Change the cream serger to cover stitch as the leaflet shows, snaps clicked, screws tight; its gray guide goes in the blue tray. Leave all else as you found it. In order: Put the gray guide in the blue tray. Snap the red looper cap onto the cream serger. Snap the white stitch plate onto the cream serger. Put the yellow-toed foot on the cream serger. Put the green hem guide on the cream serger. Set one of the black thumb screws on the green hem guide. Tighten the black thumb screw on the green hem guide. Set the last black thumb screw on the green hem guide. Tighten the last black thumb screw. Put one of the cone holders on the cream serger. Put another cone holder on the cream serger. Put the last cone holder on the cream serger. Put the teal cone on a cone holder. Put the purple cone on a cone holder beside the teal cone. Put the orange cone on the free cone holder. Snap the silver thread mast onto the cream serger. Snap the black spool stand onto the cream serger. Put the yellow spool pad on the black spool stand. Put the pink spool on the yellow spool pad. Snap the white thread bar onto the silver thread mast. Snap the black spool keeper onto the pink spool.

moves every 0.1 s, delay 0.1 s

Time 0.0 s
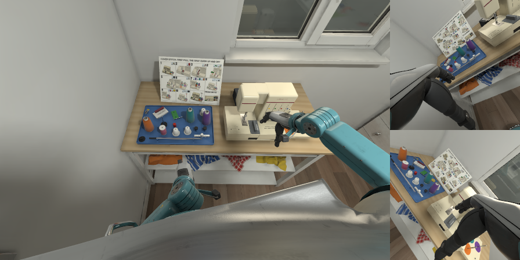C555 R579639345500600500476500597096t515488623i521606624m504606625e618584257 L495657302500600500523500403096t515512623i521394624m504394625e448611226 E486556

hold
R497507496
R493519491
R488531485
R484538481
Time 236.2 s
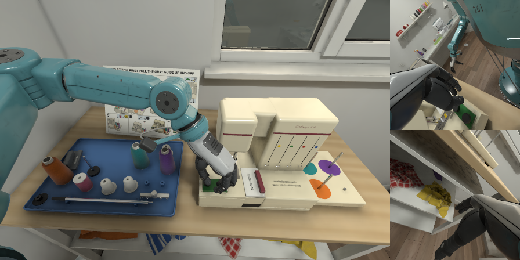C542 R611662257500600500538500593096t515488623i521606624m504606625e594594165 L514587303500600500412500547011t515466624i524440625m506440625e426532323 E522542

B511443500
B512440499
B512437499
B512436499
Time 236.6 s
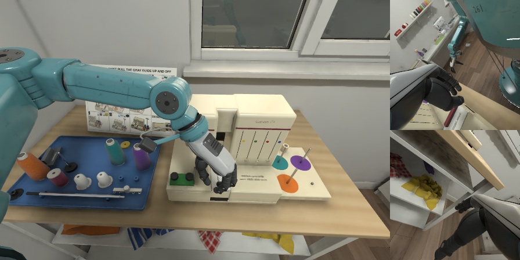C542 R611662257500600500537500593096t515488623i521606624m504606625e591594165 L514587303500600500412500547011t516466624i524440625m506440625e423532323 E522542

B512438499
B511442499
B510447499
B509454500
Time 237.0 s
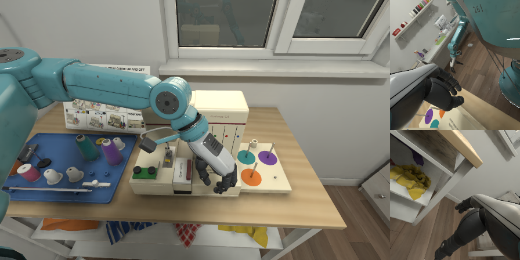C542 R611662257500600500537500593096t515488623i521606624m504606625e591594165 L514587303499600500412499547012t516466624i524440625m506440625e423532323 E522542

B507463500
B505472499
B503482499
hold
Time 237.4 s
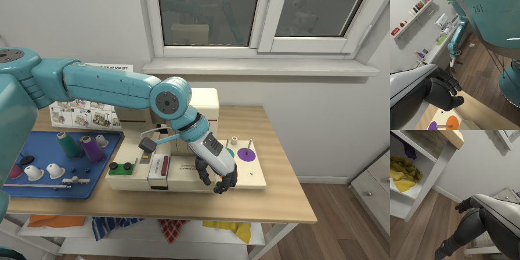C542 R611662257500600500537500593096t515488623i521606624m504606625e591594165 L514587303499600500412499547012t516466624i524440625m506440625e423532323 E522542

hold
hold
hold
hold
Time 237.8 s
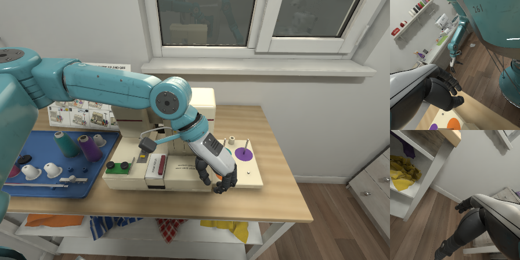C542 R611662257500600500537500593096t515488623i521606624m504606625e591594165 L514587303500600500412500547012t516466624i524440625m506440625e423532323 E522542

hold
hold
hold
hold
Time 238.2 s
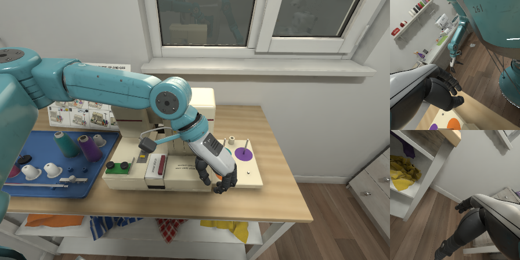C542 R611662257500600500537500593096t515488623i521606624m504606625e591594165 L514587303500600500412500547012t516466624i524440625m506440625e423532323 E522542

E508498
E531492
E558486
E575482
